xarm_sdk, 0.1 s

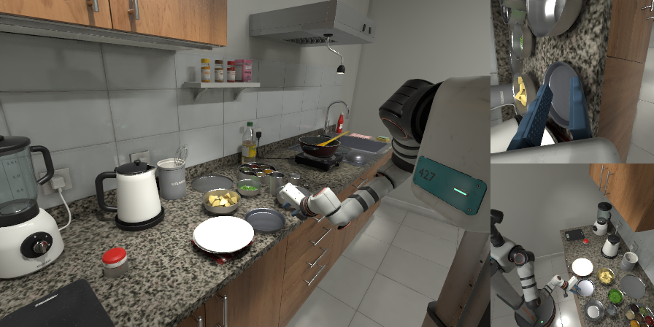R 199 -471 69, 21 -74 -64, -75 29 -59, 33. Camera 436 310 543, -6 -94 -34, -100 5 3
arm.set_servo_cartesian([199.0, -470.5, 69.2, -136.9, -29.5, -136.3])
arm.set_gripper_position(292)

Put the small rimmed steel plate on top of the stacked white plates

arm.set_servo_cartesian([200.9, -471.1, 61.0, -136.9, -29.5, -136.2])
arm.set_gripper_position(248)
